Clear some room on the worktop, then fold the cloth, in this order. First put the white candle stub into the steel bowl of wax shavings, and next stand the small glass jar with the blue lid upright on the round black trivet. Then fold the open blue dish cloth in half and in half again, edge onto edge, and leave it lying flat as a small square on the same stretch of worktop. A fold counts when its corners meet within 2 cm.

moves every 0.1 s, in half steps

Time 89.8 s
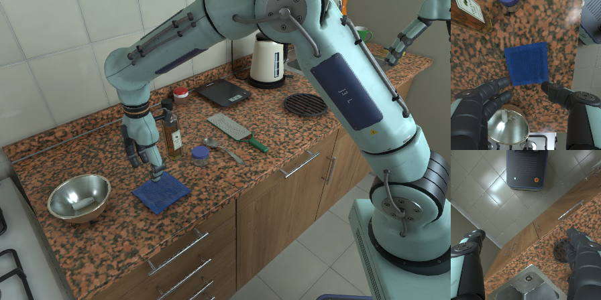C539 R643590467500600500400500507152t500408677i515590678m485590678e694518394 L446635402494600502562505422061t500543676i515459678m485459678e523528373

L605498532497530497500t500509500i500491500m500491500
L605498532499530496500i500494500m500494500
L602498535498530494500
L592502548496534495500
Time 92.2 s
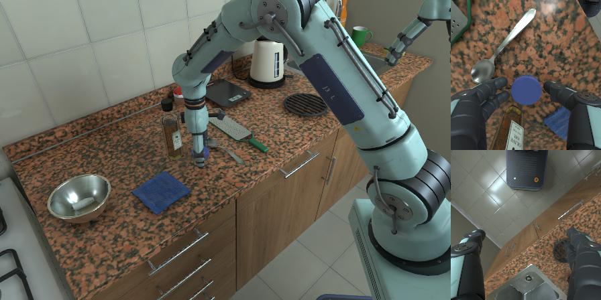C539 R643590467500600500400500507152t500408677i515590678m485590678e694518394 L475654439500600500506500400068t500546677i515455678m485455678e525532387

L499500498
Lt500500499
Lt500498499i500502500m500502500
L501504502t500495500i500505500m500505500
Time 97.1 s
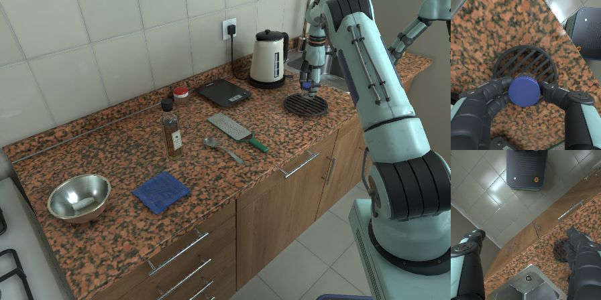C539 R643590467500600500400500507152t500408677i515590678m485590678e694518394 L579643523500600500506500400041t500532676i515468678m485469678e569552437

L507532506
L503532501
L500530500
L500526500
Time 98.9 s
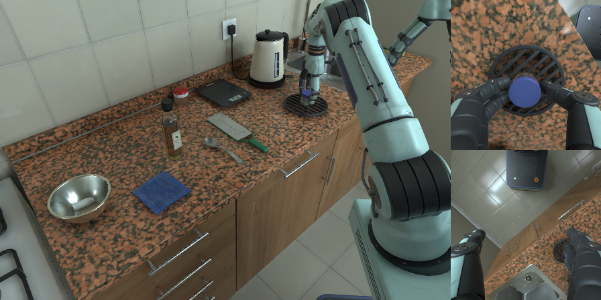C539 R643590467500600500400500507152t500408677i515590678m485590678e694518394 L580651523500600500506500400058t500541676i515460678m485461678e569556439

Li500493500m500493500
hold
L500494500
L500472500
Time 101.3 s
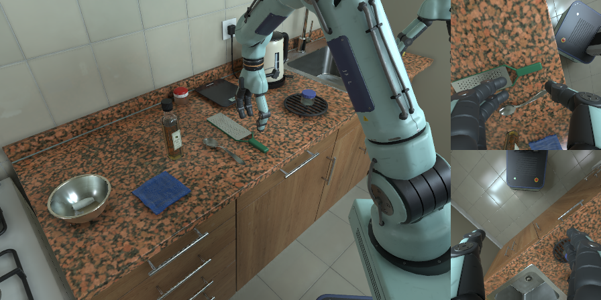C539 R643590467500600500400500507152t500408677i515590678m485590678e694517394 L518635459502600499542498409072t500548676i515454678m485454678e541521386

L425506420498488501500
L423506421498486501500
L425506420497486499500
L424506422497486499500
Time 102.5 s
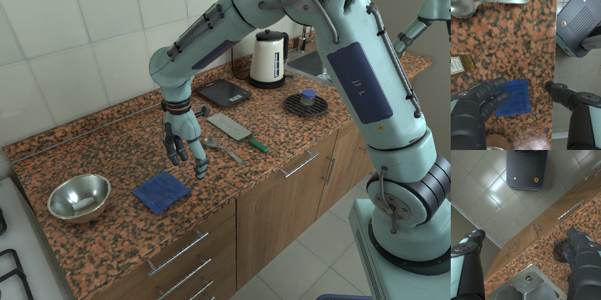C539 R643590467500600500400500507152t500408677i515590678m485590678e694517394 L468639406504600496566495425072t500548676i515454678m485454678e532522373

L446506444500490500500
L456504455500492500500
L467502466
L482500481
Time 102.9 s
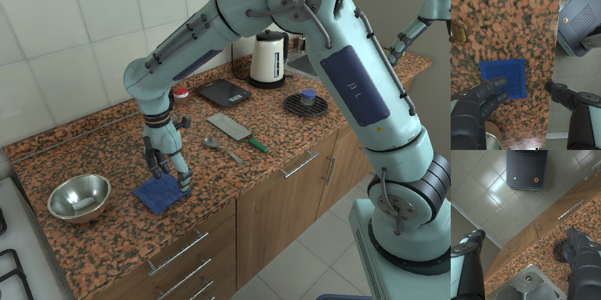C539 R643590467500600500400500507152t500408677i515590678m485590678e694517394 L459640396504600497571494429072t500548676i515454678m485454678e527525373

L495500493
hold
L502500499498498501500
L500500500
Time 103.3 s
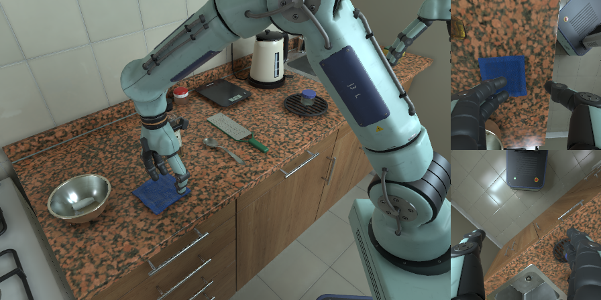C539 R643590467500600500400500507152t500408677i515590678m485590678e694517394 L458640395504600496571494430072t500548676i515454678m485454678e527525373

L500500500500500500500
hold
hold
hold
hold
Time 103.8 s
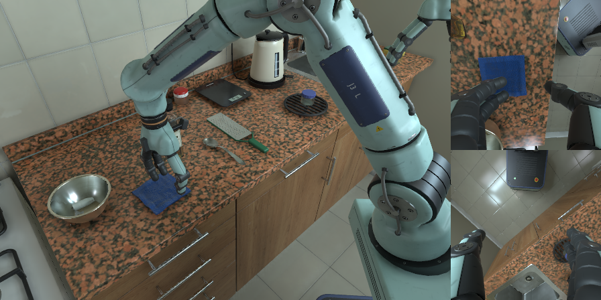C539 R643590467500600500400500507152t500408677i515590678m485590678e694517394 L458640395504600496571494430072t500548676i515454678m485454678e527525373

Le504500509
Le507500517
Le507500519
Le507502519
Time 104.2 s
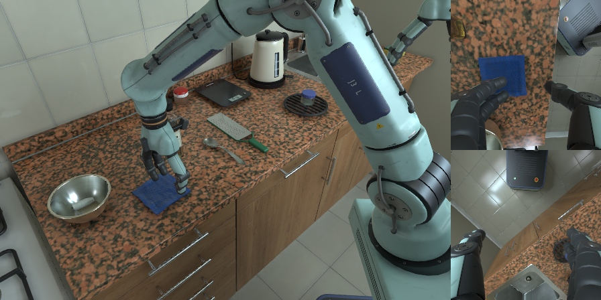C539 R643590467500600500400500507152t500408677i515590678m485590678e694517394 L458640395504600496571494430072t500548676i515454678m485454678e528525376

Le507502519
Le507502519
Le508500520
Le507502523
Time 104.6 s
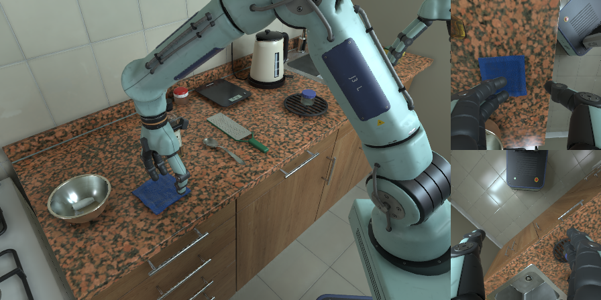C539 R643590467500600500400500507152t500408677i515590678m485590678e694518394 L458640395504600496571495430072t500548676i515454678m485454678e530526380

Le507502523
Le509504522
Le510504524
Le508506527
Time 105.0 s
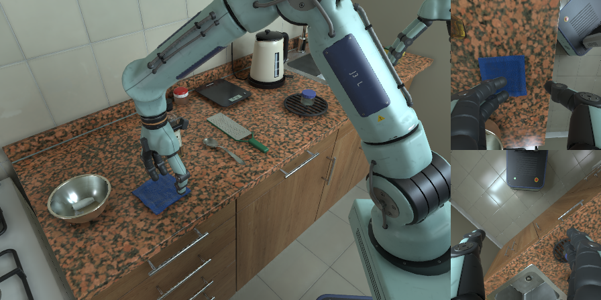C539 R643590467500600500400500507152t500408677i515590678m485590678e694518394 L458640395504600496571495430072t500548676i515454678m485454678e531527385

Le509506529
Le509508529
Le510508530
Le509510533
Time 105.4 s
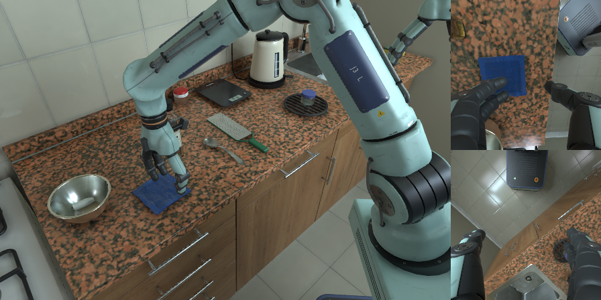C539 R643590467500600500400500507152t500408677i515590678m485590678e694518394 L458640395504600496571495430072t500548676i515454678m485454678e533528391

Le509510533
Le509512533
L500498500e509514535
Le509518535
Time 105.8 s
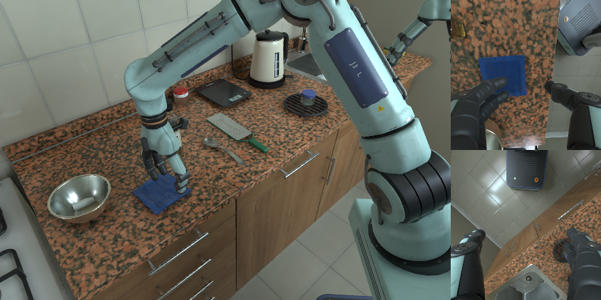C539 R643590467500600500400500507152t500408677i515590678m485590678e694517394 L458640395504600496571494430072t500548676i515454678m485454678e534531398

Le509520535
Le508520538
Le508520538
Le507524538
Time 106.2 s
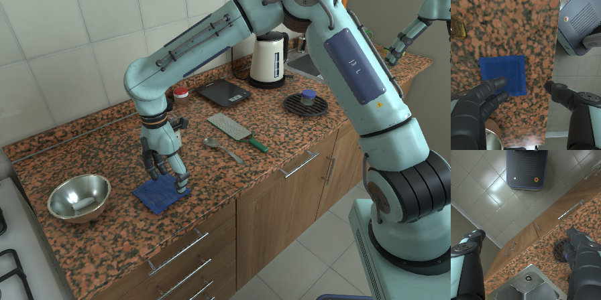C539 R643590467500600500400500507152t500408677i515590678m485590678e694517394 L458640395504600496571495430072t500548676i515454678m485454678e536535406

Le507526538
Le506528536
Le506530536
Le505532535
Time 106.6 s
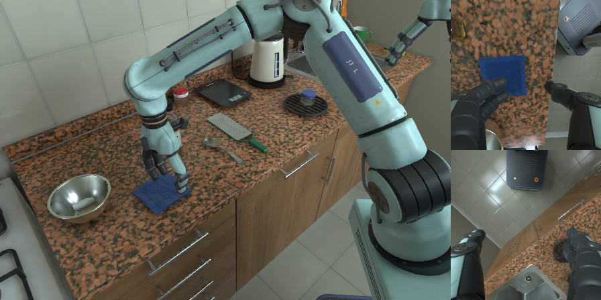C539 R643590467500600500400500507152t500408677i515590678m485590678e694518394 L458640395504600496571494430072t500548676i515454678m485454678e537541414

Le505532535
L500510500t500496500i500503500m500503500e501532530
L498530501t500493500i500507500m500507500e494528522
L496544501t500490500i500510500m500510500
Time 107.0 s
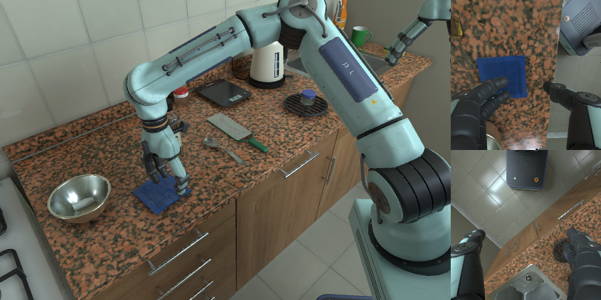C539 R643590467500600500400500507152t500408677i515590678m485590678e694518394 L458644395504600496571494430063t500543676i515458678m485458678e537548420

L496548501t500489500i500511500m500511500
L498542501t500489500i500512500m500512500
L500534500t500489500i500512500m500511500
L500526500t500496499i500503499m500503499
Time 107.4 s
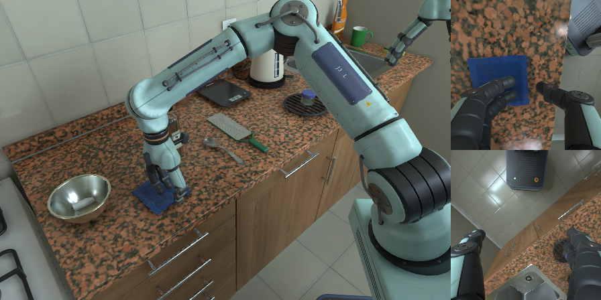C539 R643590467500600500400500507152t500408677i515590678m485590678e694517394 L457653395505600496571494430036t500530676i515472678m485472678e534552422

L500524500t500501500i500501500m500501500
L500522500t500499500i500502500m500502500e497516510
L500520500i500502500m500502500
L506514493t500490497i500507498m500507498
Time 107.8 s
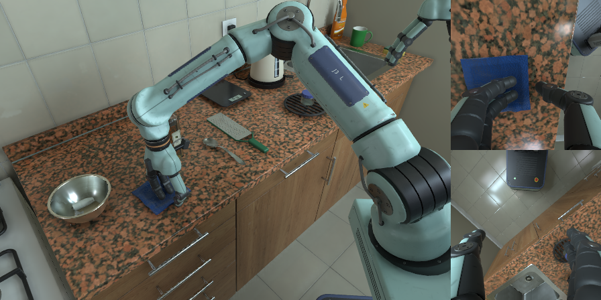C539 R643590467500600500400500507152t500408677i515590678m485590678e694517394 L457657395504600496571494430033t500529676i515473678m485473678e533555423

L514506481501502502500t500499500i500502500m500502500
L523500472501504502500t500500501
L531498464500506500500t500495499i500505499m500505499
L534500461499506498500t500501501i500500501m500500501
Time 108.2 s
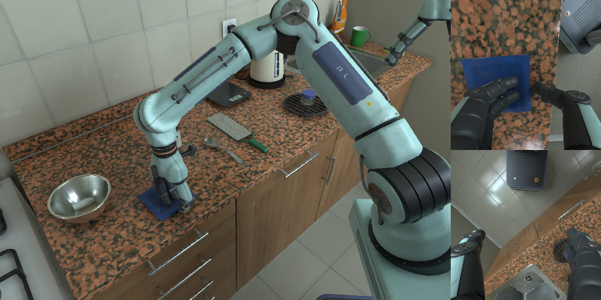C539 R643590467500600500400500507152t500408677i515590678m485590678e694517394 L462658389504600496569495428024t500524675i515477677m485477677e535551422

L533500459500508500500e510480492
L532500462501508502500i500497501m500497501e511478489
L529500465503506503500i500498500m500498500e510472483
L523502472510502509500m500498500
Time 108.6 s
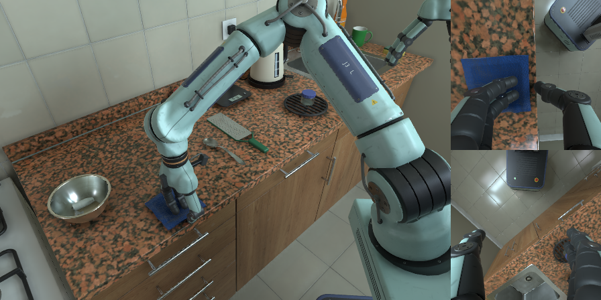C539 R643590467500600500400500507152t500408677i515590678m485590678e694517394 L469658381501600499565498424030t500527676i515475678m485475678e537546419

L517506478519500516500i500499500
L513508484523500521500
L511508485526500522500
L512508487526500522500m500501500
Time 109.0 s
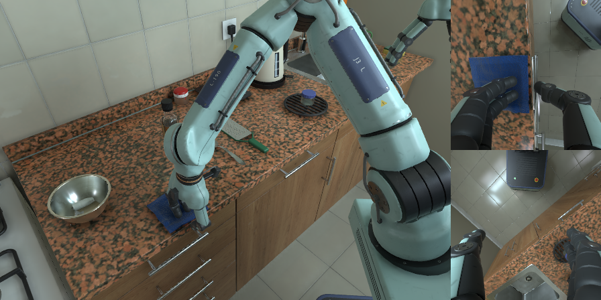C539 R643590467500600500400500507152t500408677i515590678m485590678e694518394 L471659378486598517564522426031t500527676i515474678m485473678e537534406

L512508487527500524500e485450407
L512510487527500524500e479464407
L512510487526500522500
L509508490525500520500i500501500
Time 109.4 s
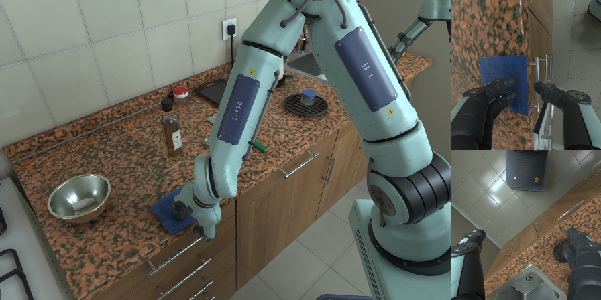C539 R643590466500600500400500507152t500408677i515590678m485590678e694518394 L473661376470589535558546433031t500527676i515474678m485474678e532526387

L507508491523500521500
L507508491521500520500e456528492
L505504491519500516500e459526488
L502502495514500509500e471514475
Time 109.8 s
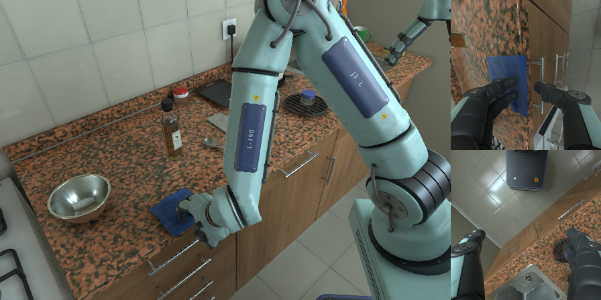C539 R643590467500600500400500507152t500408677i515590678m485590678e694518394 L474662375460579546552561440031t500527676i515474678m485474678e524530382

L499500498
hold
hold
hold
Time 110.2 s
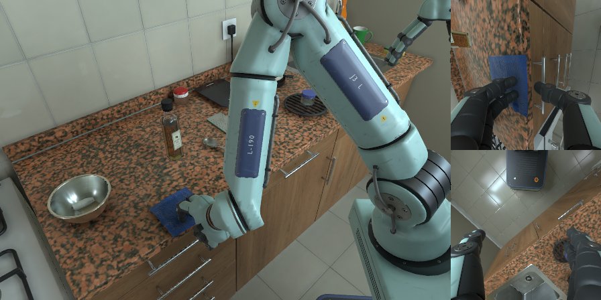C539 R643590467500600500400500507152t500408677i515590678m485590678e694518394 L474662375459577548551564442030t500527676i515474678m485474678e523531379

hold
L499498503t500499500i500501500m500501500
L498498505501500502500t500495500i500505500m500505500
L498498505e499502509
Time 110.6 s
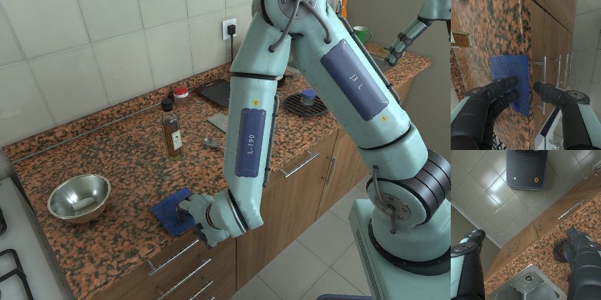C539 R643590467500600500400500507152t500408677i515590678m485590678e694518394 L474662376458577549551564442025t500525676i515477678m485477678e523531379

L499498503t500495500i500505500m500505500
Lt500495500i500505500m500505500
L501496497t500495500i500505500m500505500
L502496495t500495500i500505500m500505500
